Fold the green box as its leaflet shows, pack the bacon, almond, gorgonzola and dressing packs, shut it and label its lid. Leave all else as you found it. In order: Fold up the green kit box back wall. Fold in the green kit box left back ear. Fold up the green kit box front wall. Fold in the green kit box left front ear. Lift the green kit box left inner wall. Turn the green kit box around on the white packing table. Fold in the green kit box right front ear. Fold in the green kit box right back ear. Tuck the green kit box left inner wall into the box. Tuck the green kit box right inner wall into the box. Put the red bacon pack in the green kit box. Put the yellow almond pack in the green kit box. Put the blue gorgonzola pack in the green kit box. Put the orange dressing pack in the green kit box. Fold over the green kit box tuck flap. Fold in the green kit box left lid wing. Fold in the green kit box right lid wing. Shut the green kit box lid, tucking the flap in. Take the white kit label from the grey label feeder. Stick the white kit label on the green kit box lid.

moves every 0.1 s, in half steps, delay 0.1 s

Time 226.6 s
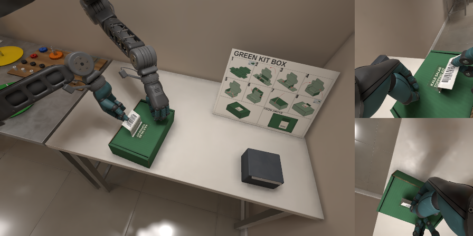C552 R462624349583537458472592527000t516548622i517560625m507545563r489543556e372583299 L485636360495600496440500580007t515464624i521443625m504442626r487442622e420577452

L500520504
hold
hold
R499498502
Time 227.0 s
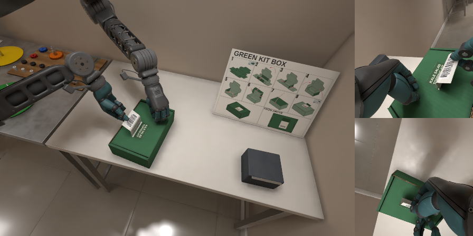C552 R462624349583537458472592527000t516548622i517560625m507545563r489543556e372582299 L486638360495600495440501580006t515464624i521443625m504443624r487442622e420577453

R500494500 Lt499499500i499499500
R502490501e506502496
R502488501 Lm500498502
R502490501
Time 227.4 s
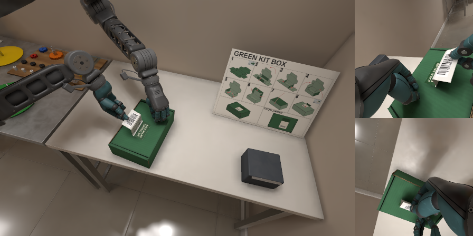C552 R462622349583537458473592527000t516548622i517559624m507545563r489543556e372583299 L486638360495600495441501580006t515464624i521442625m504443624r487442622e420577453

R500490500
R500490500t501506498i500493498 Li501500500
R502490501t501502500i499497499
R502490501t501501500i499499499m500500501r500500501 Lm500497503
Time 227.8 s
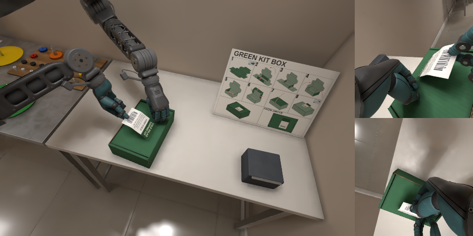C552 R463620348583537458473592527000t516548622i516559625m507545563r489543556e372583299 L486638360496600495440501580006t515464624i521442625m504444624r487442622e420577453

R502490501
R502490501m499500502
R502490501r501499501
R502490501 Lm499495503
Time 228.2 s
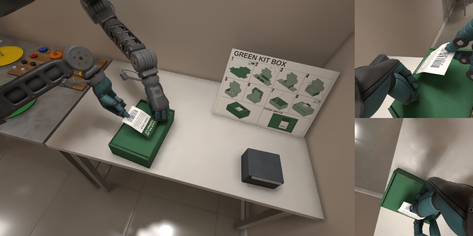C552 R463618348583537458472592527000t516548623i516560624m506545564r489543557e373583300 L486638360496600495441501580005t515463624i521442625m504444625r487442622e420577453

R502490501
R502492501
hold
R499498502 Lm500494503
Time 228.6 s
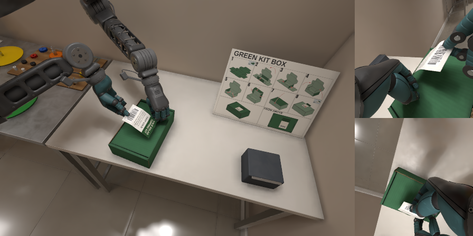C552 R464617348583537458473592527000t516548623i516560624m506545565r490542557e373583300 L486638360496600495441501580005t515463624i521442625m504444625r487442622e420577453

hold
hold
R500514500497498501500 L498498504
R500526500495496502500 L500484500m499494503
R502532501492496503500e513504500 L504474497501500503500m499495503
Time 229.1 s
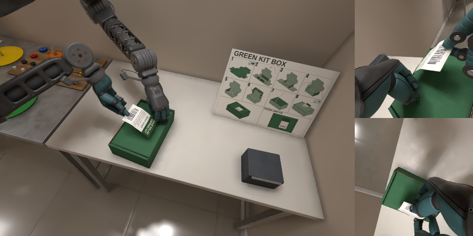C552 R464617348583537458472592526000t516548623i516560624m506545565r490542557e373583300 L485638360495600496440501580006t515463624i521442625m504443625r487442622e420577453

R502532501492498503500e513504500 L505470494m500501499
R498532504495498502500 L504478497m501504498
R491532504 L498490495
R489532504 L495494475500492500500m500503499
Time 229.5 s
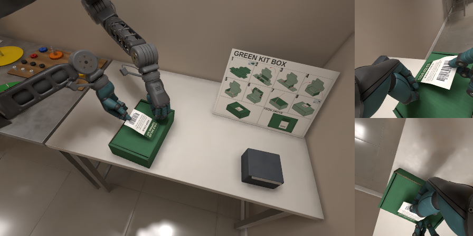C552 R464624349583536458470593521000t516548623i516560624m506545565r490542557e375583300 L486633360494600496441500580007t514463624i521442625m504440627r487442622e422577453

R490530502 L491492451500482500500
R490530502 L488494438500480500500
R489528504 L485500441500484500500
R494518504 L484510447500490500500
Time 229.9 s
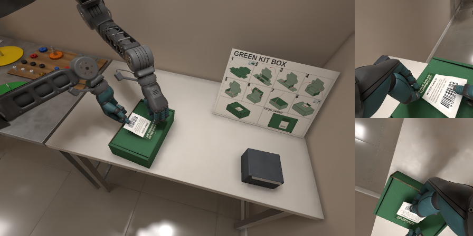C552 R462630350583536458470593521000t516548623i516560624m506545565r490542557e374583300 L484631351495600496433500575006t514463624i521442625m504443626r487442622e418581444

L482516455
Rt500502499 L489512472
L496504489
L500500500
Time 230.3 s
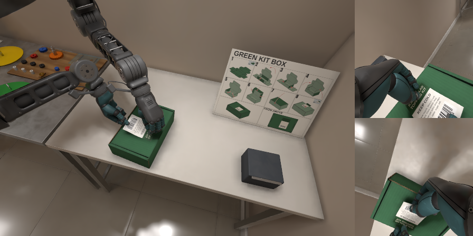C552 R461633350583536458470593521000t516548623i516560624m506545565r490542557e374583300 L481634342495600495430500572006t514463624i521442625m504443626r487442622e415583436

hold
hold
R500500500500502500500 L494502504
R502500501500506500500 L487504507
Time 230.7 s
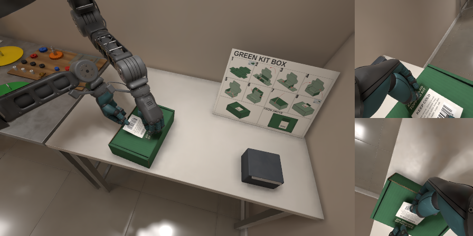C552 R461633350583536458470593521000t516548623i516560624m506545565r490542557e374583300 L481634342495600495430500572006t514463624i521442625m504443626r487442622e415583436

R502500501500506500500 L484508505
R502500501500506500500 L487510504
L492512503
L495514502
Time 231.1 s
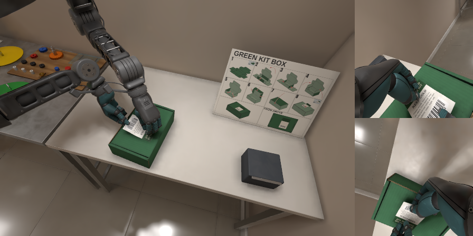C552 R461633350581536454471593522000t516548623i516560624m506545565r490542557e374583302 L478635343495600495430500572006t514463624i521442625m504443626r487442622e413583437

L497514501
L498514499
L500514500
L499516502t501501500
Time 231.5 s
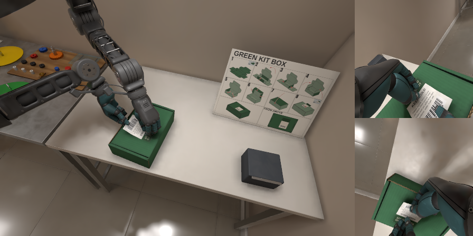C552 R461633350581536454471593522000t516548623i516561624m506545565r490542557e374583302 L478638343495600495430500572005t514463624i521442625m504443625r487442622e412582437

hold
Rt501503499i501495499 Lm500498501
Rt501504498i501493498m500500499r500501500 Lm500497501
Rt501506498i502491498r499501499 Lt501499500
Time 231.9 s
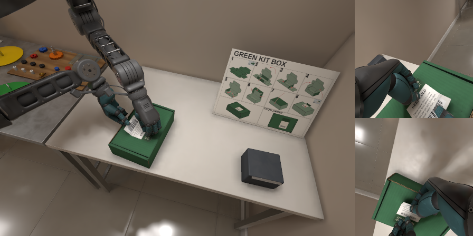C552 R462633350581536454471593522000t516548623i516562625m506545565r490542557e374583302 L478638343495600495430500572006t515464624i521443625m504445624r487442622e412582437

Rt501507497i502490497 Lm500496502
Rt501508497i502489497m500500499 Lm500496502
Rt501507497i501491497 Li499500500m500495502
Rt500502499i500497499
Rt500499500i500502500m500500501 Li499501501m500495503
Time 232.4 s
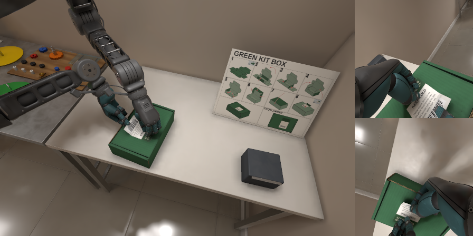C552 R462633350581536454471593522000t516548622i516561625m506545563r489543556e374583302 L478638343495600495430500572006t515464624i521442625m504444624r487442622e412582437

R497498501t500496500i500504500
Rt500494500i500505500 Lm499494503
R495498502t499486501i499507500m500501503r501498504e503500495
R490498502t500486501i499506500m500500506r501498506 Li500499500
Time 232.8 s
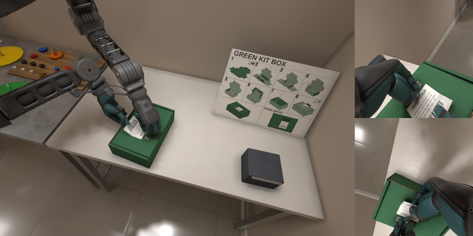C552 R461632350581536454471593522000t516544622i516566625m506545564r489543556e374583302 L478638343496600494430501572004t515464624i520444626m504444624r487442622e412582437

R490498502t500489501i499505500m500500506r501498507 Li501498500
R487500504t500494501r500499505 Lm500493503
R499502502t500497501i499502500m500500502r500500504 L497500501500500500500t499500500
Ri499501500m500500502 Lt499500500m500493504
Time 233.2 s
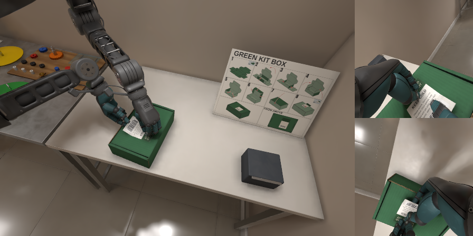C552 R461632350581536454472593522012t515531624i515571625m506545570r490540564e374583302 L478638343496600495430501572005t516464624i521444625m504444624r487442622e412582437

Rm500500502
Rm500500502
hold
Rm500500501
Rm500499501
hold
Rm500499501 Lm500496502
Rm500500501
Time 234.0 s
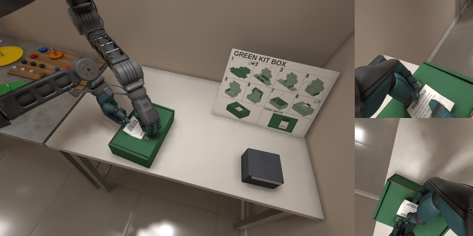C552 R461632350581536454471593522012t515530624i515570625m506543574r490541566e374583302 L478637343496600494430501571006t515464624i521442626m504442626r487442622e412582437

hold
hold
Ri499502501 Lm499497501
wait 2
R500498500 L498512504501500503500m500497501
R497496501 L499518506
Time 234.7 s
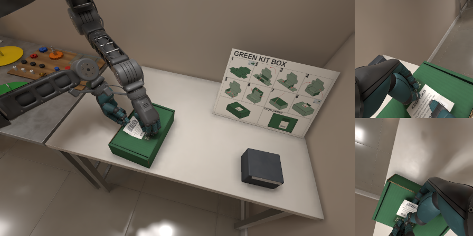C552 R461632350581536454471593522012t515530624i515570626m506543574r490541566e374583302 L478638343496600494430501571007t515464624i521442626m503442626r487442622e412582437

R495496502 L496520507m500497502
R490498502i500500499 L496518509504500502500
R487498503
R484498505i501497499 Lm500496503
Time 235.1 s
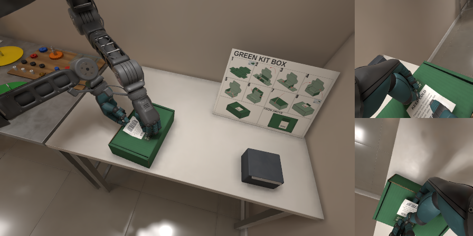C552 R460632350581536454471593522014t515530624i514574626m506544574r490541566e373583302 L478638343496600494430501572006t515464624i521443625m504443624r487442622e412582437

R484498505i501496500
R489498504i500494500 Li499499500
R490498502i500493500
R489498504i500495500 Lm500496504
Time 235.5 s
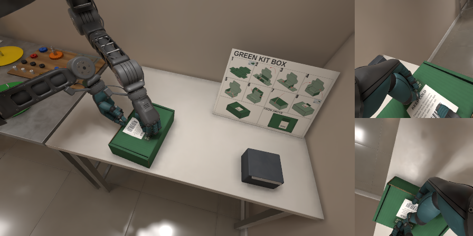C552 R457631351581536454471593522011t515530624i515568626m506544574r490541566e372582302 L478638343496600494430501572006t515464624i521443625m504443624r487442622e412582437

R492500503
hold
Lm500495504
Li501500500
Lm499494504
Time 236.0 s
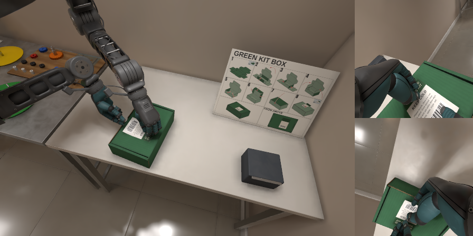C552 R456631351581536454471593522009t515530624i515564626m506544574r490541566e371582302 L479638343496600494430501572005t515464624i521442625m505444625r487442622e412582437

hold
Lm499493504
R498500504
hold
hold
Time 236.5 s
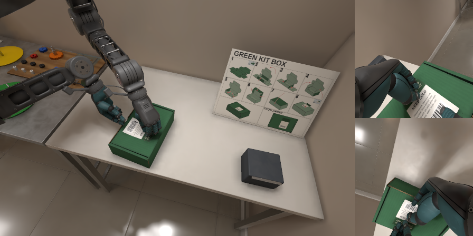C552 R456631351581536454471593522009t515530624i515564626m506544574r490541566e371582302 L479638343496600494430501572005t515464624i521443625m504444625r487442622e412582437

R497500501 Lm499492505
hold
R473494491t500497500i500503500 L495518511
R429486471e452486454 L495516515
